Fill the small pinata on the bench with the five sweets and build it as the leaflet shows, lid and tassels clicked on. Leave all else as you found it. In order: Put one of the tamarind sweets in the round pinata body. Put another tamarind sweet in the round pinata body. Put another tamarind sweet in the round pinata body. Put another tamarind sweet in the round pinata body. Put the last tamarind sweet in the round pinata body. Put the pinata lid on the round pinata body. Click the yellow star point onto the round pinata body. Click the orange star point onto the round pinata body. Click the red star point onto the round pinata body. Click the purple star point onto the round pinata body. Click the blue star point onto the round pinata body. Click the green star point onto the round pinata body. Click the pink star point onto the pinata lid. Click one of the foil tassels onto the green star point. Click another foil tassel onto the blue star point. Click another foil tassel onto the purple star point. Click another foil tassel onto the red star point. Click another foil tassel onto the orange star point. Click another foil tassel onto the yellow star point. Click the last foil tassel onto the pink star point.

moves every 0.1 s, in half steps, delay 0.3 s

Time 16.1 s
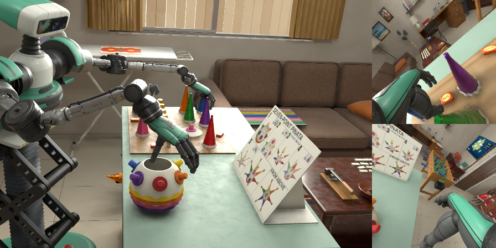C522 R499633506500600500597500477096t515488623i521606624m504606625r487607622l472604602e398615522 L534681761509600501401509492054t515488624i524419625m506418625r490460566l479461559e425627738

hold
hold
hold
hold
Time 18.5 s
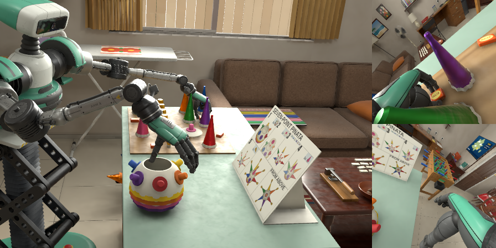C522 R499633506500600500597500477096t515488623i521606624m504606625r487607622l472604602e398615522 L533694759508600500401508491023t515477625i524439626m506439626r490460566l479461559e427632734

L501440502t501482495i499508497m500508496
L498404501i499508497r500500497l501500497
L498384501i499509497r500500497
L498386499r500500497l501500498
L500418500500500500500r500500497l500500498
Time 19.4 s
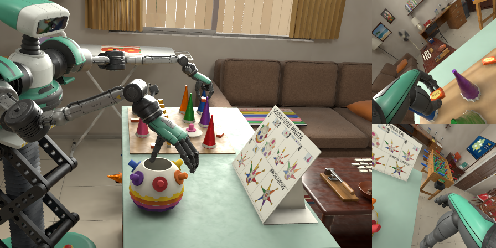C522 R499633506500600500597500477096t515488623i521606624m504606625r487607622l472604602e398615522 L534667759508600500401508491021t515475624i525439625m507438625r490460561l479461555e424622740

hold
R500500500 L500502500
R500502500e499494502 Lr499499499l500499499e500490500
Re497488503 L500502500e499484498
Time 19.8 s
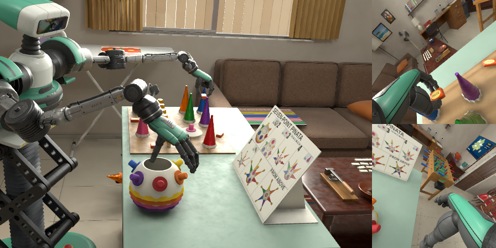C522 R499633506500600500597500477096t515488623i521606624m504606625r487607622l472604602e398615522 L534665759508600500401508491021t515475625i525439625m507438625r490460557l479460552e424622740

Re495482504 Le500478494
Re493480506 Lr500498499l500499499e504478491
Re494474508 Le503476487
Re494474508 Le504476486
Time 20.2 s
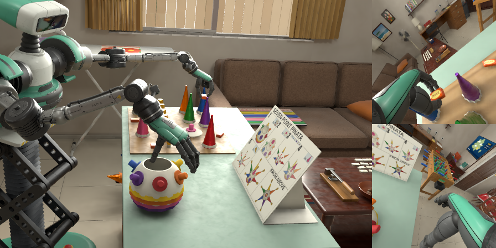C522 R499633507500600500597500477096t515488623i521606624m504606625r487607622l472604602e397613522 L534666759508600500401508491021t515475625i525439625m507438625r490459557l478459552e424619739

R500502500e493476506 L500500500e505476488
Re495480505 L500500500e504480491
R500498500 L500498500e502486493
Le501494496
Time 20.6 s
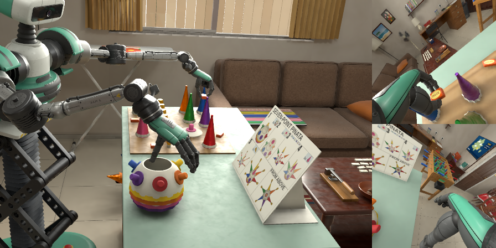C522 R499633507500600500597500477096t515488623i521606624m504606625r487607622l472604602e396607524 L534665759508600500401508491021t515475625i525439625m507438625r490457556l478458551e425614737

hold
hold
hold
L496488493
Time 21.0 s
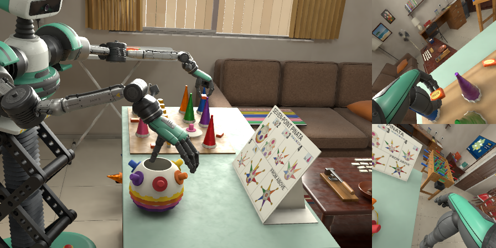C522 R499633507500600500597500477096t515488623i521606624m504606625r487607622l472604602e395605524 L534665759508600500401508491021t515475625i525439625m507438625r490457556l478458551e425612735

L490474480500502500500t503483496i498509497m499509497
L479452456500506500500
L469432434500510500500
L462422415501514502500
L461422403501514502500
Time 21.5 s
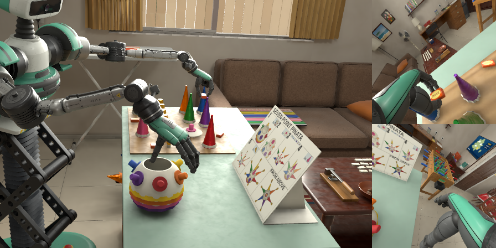C522 R500633507500600500597500477096t515488623i521606624m504606625r487607622l472604602e395605524 L532662756508600500401508492021t516475625i524439625m506439625r490457556l478458551e421611740

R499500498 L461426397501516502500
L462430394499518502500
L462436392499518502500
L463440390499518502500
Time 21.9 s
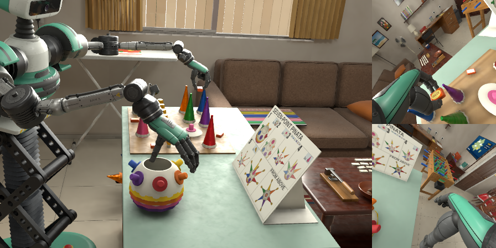C522 R499633507500600500597500477096t515488623i521606624m504606625r487607622l472604602e395605524 L525647739508600501400508501021t517475625i524439625m506439625r490457556l478458551e412605747

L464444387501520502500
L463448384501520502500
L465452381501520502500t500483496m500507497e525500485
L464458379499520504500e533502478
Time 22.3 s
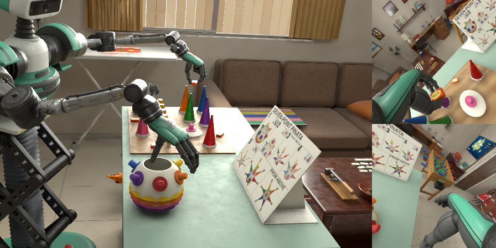C522 R499633506500600500597500477096t515488623i521606624m504606625r487607622l472604602e395605524 L517634716507600500401507514021t517475625i524439625m506439625r490457556l478458551e411603748

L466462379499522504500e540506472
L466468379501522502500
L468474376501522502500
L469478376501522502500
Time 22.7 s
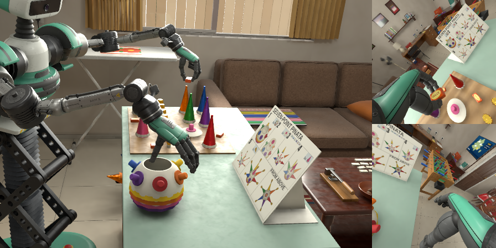C522 R499633506500600500597500477096t515488623i521606624m504606625r487607622l472604602e395605524 L510625692506600500404506528021t516475625i524439625m506439625r490457556l478458551e418603743

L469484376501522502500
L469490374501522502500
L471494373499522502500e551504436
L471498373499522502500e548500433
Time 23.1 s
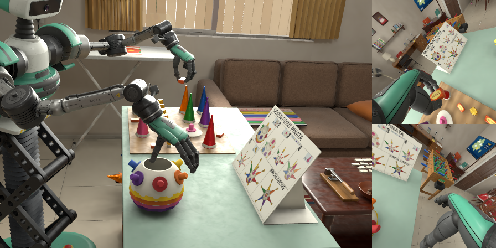C522 R499633506500600500597500477096t515488623i521606624m504606625r487607622l472604602e395605524 L503620666505600499410504543021t516475625i524439625m506439625r490457556l478458551e428606734

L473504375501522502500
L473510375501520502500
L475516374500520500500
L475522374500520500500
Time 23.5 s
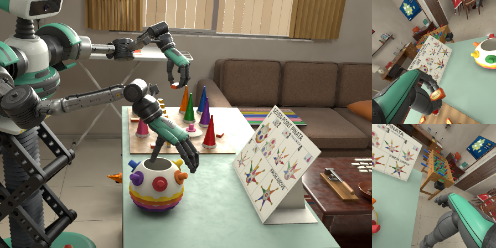C522 R499633506500600500597500477096t515488623i521606624m504606625r487607622l472604602e395605524 L498619643503600499416503555021t516475625i524439625m506439625r490457556l478458551e436606723

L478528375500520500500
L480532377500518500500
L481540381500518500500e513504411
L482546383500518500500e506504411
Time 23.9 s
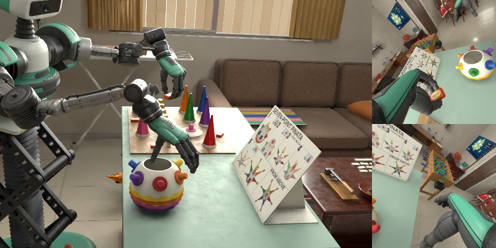C522 R499633506500600500597500477096t515488623i521606624m504606625r487607622l472604602e395606524 L492623613502600500427501568021t516475625i524439625m506439625r490457556l478458551e446608701

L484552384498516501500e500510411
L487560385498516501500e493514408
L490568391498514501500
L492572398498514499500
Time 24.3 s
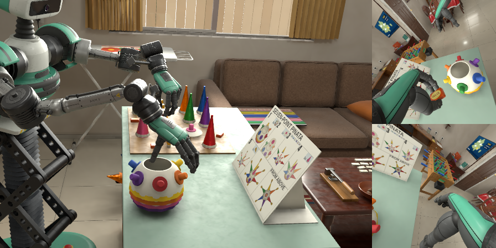C522 R499633506500600500597500477096t515488623i521606624m504606625r487607622l472604602e395605524 L488632588501600501436500577021t516475625i524439625m506439625r490457556l478458551e447609681

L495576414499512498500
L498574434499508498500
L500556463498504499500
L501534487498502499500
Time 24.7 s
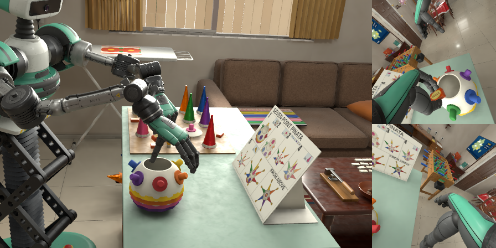C522 R499633506500600500597500477096t515488623i521606624m504606625r487607622l472604602e395606524 L486646566500600501445499583021t516475625i524439625m506439625r490457556l478458551e443613662

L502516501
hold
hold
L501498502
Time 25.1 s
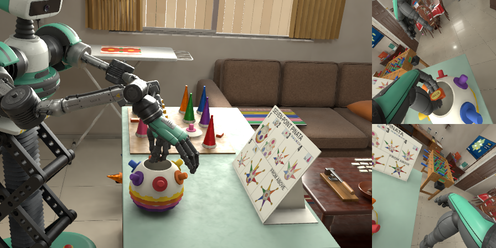C522 R499633506500600500597500477096t515488623i521606624m504606625r487607622l472604602e395606524 L486656559500600501447499585021t516475625i524439625m506439625r490457556l478458551e441615657

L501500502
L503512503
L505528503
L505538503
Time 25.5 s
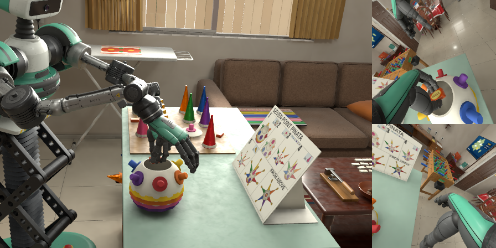C522 R499633506500600500597500477096t515488623i521606624m504606625r487607622l472604602e395605524 L486656559500600500447500585021t516475625i524439625m506439625r490457556l478458551e441616658

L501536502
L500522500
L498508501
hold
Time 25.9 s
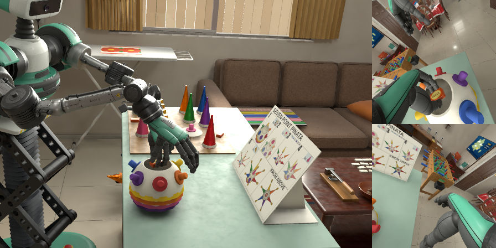C522 R499633506500600500597500477096t515488623i521606624m504606625r487607622l472604602e395606524 L487662559500600500447500585021t516475625i524439625m506439625r490457556l478458551e440619658

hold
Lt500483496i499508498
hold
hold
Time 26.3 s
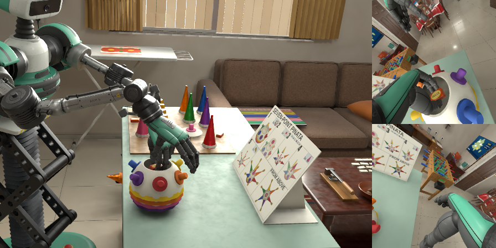C522 R499633506500600500597500477096t515488623i521606624m504606625r487607622l472604602e395605524 L486664559500600500447500585021t516475625i524439625m506439625r490457556l478458551e440619658

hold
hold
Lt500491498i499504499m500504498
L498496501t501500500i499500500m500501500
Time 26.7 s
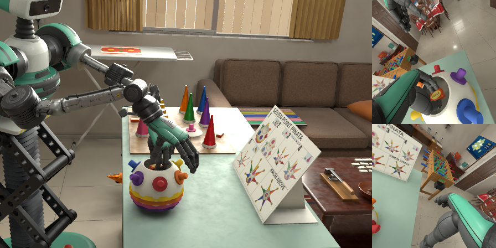C522 R499633506500600500597500477096t515488623i521606624m504606625r487607622l472604602e395606524 L486664559500600500447500585021t515475625i524439626m506439625r490457556l478458551e440619658

L498484501t500501500i500499500m500499500
L500470500t500501500i500498500m500498500
L500452500t500501500i501498500m500497500
L498438501t500502500i500497500m500497500e510466499
L498440501t500507500i500490500m500490500r500500503l501502502
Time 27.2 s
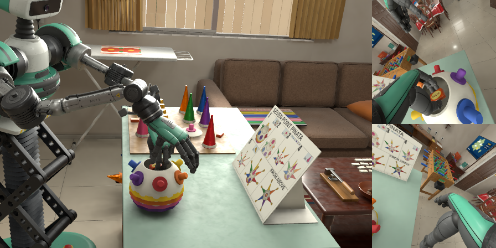C522 R499633506500600500597500477096t515488623i521606624m504606625r487607622l472604602e395606524 L486662559500600500447500585024t516477625i524438626m507438626r490457556l478458551e440618658

L501456502t500511500i499485500m500486500r500501504l500501503
L500478500t500512500i500483500m500484500r500502507l501502506
L500490500t500506500l500501504
Lt500502499r500499504
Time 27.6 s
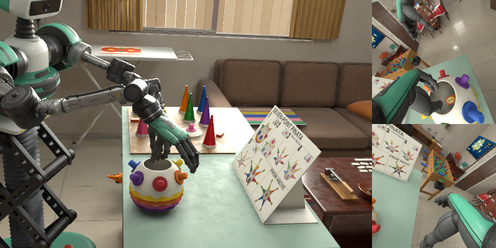C522 R499633506500600500597500477096t515488623i521606624m504606625r487607622l472604602e395605524 L486652559500600500447500585030t516480625i524434626m507434626r490457556l478458551e442613658

Lr500500502l500500502
L500498500i499500500r500500502
R500496500
R500496500e504510499 L498496501l500500501e506508498
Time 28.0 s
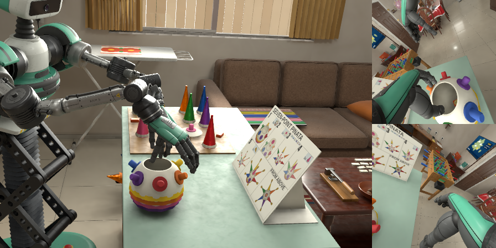C522 R499633506500600500597500477096t515488623i521606624m504606625r487607622l472604602e395605524 L486649560500600500447500585056t516489624i524417626m507418626r490459564l478460557e442612658

Re505518496 Lr500501501e511516501
R499500502e506526492 Ll501500501e515524500
Re506524492 Le515522500
Re509526493 L500498500e514524498
R500496500e509522493 Ll500501501e514522498
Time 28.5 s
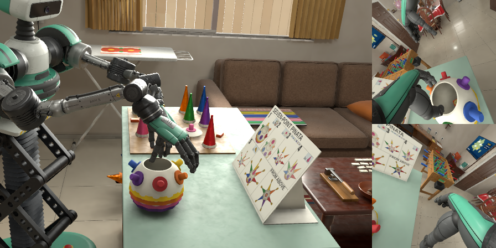C522 R499633506500600500597500477096t515488623i521606624m504606625r487607622l472604602e396607524 L486649560500600500447500585056t515489624i523418626m507418626r490459565l478460558e443614658

R498500501e507518496 L498498501e510518497
Re505514496 L498500501e508512498
Le504506499
hold
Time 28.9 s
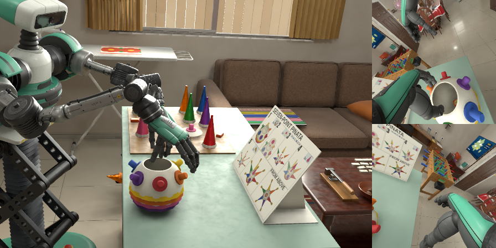C522 R500633506500600500597500477096t515488623i521606624m504606625r487607622l472604602e398614522 L486649560500600500447500585056t515489624i523418626m507418626r490460566l479461559e446620658

R500498500
L500500500
hold
L501500502t500499501i500501500m500501500
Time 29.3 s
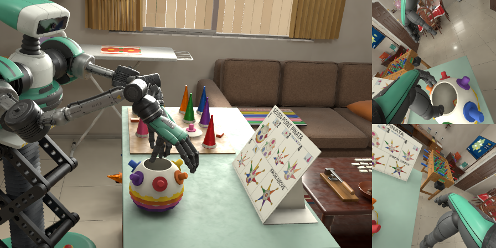C522 R499633506500600500597500477096t515488623i521606624m504606625r487607622l472604602e398614522 L486649560500600500447500585056t515489624i523418626m507418626r490460566l478461560e447620658

L505500511
L511500524500498500500t500499500
L524500556502496499500
L536498585503494497500
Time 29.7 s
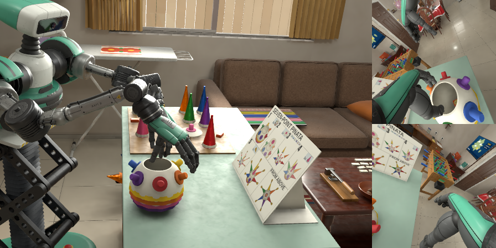C522 R499633506500600500597500477096t515488623i521606624m504606625r487607622l472604602e398614522 L486649560500600500447500585056t515489625i523418626m507418626r490460566l478461560e447620658

L547498607503492497500
L549498615503490497500e513506592
L550498619503488495500e509502591
L549498617505488495500e501502587
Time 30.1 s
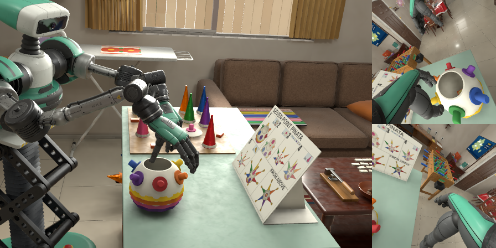C522 R499633506500600500597500477096t515488623i521606624m504606625r487607622l472604602e398614522 L494649576502600502444500583054t515488624i523418626m507419626r490460566l478461560e450623672

L549498617505488495500e495502580
L549500617505488495500e491502579
L551500617505486495500
L551502617505486495500
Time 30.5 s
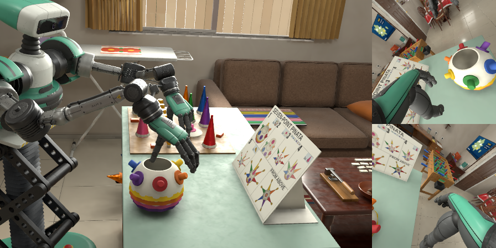C522 R499633506500600500597500477096t515488623i521606624m504606625r487607622l472604602e398614522 L504648600506600504437500578054t515488624i523418626m507419626r490460566l478461560e450624690

L551502617505486495500
L549502617507486494500
L549504617507484494500
L549506615505484495500e480492553
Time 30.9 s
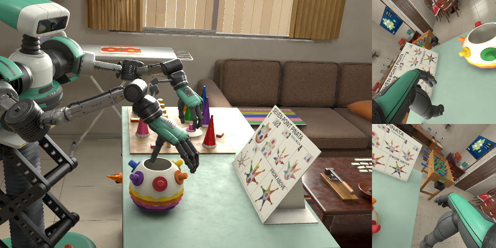C522 R499633506500600500597500477096t515488623i521606624m504606625r487607622l472604602e398614522 L515649625510599508430501571054t515488624i523418626m507419626r490460566l478461560e447624705

L551508617504484493500e479492550
L551508617504486493500e479494543
L551512615504486493500
L551516615505486495500
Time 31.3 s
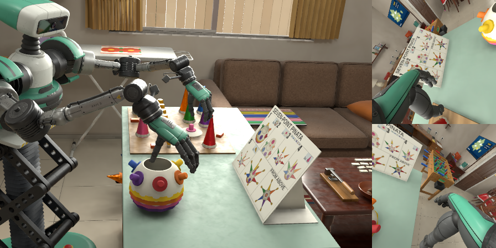C522 R499633506500600500597500477096t515488623i521606624m504606625r487607622l472604602e398615522 L525650650513598513422502563054t515488624i523418626m507419626r490460566l478461560e442623717

L551522615507486494500
L550526613506486492500
L549536609504486493500
L548548607505488495500
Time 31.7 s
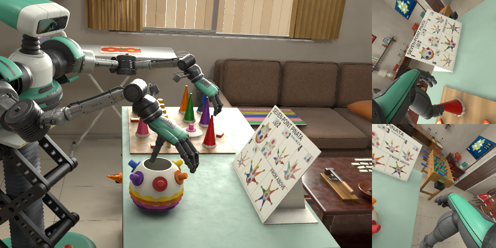C522 R499633506500600500597500477096t515488623i521606624m504606625r487607622l472604602e398614522 L536653674515597517416503555054t515488624i523418626m507419626r490460566l478461560e439623723

L544564598505490495500
L540580584503490495500e500516492
L532590562503490495500e503518487
L521590540503492495500
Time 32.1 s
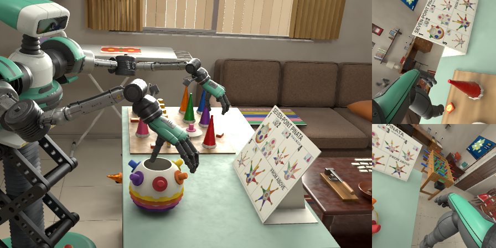C522 R499633506500600500597500477096t515488623i521606624m504606625r487607622l472604602e398614522 L545661694517596521413505548054t515488624i523418626m507419626r490460566l478461560e438625724

L511570518503496495500
L506540507
L502516499
hold
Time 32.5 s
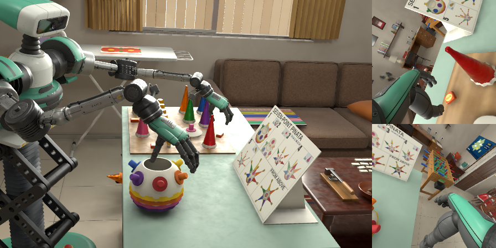C522 R500633506500600500597500477096t515488623i521606624m504606625r487607622l472604602e398614522 L551681706519595524410507543054t515488624i523418626m507419626r490460566l478461560e438630721

hold
hold
hold
hold
L501516502t500495500i500505500m500506500
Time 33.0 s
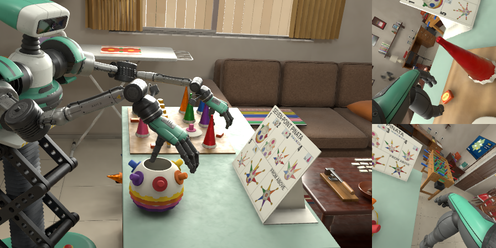C522 R499633506500600500597500477096t515488623i521606624m504606625r487607622l472604602e398614522 L551683706519595525410507543054t515488624i523418626m507419626r490460566l478461560e438631720

L499532504
L501544504i500505500m500506500
L504544505500502500500t499496500i500506500m500506500
L503540503t499496500i500506500m500506500
L501532504i500506500m500506500
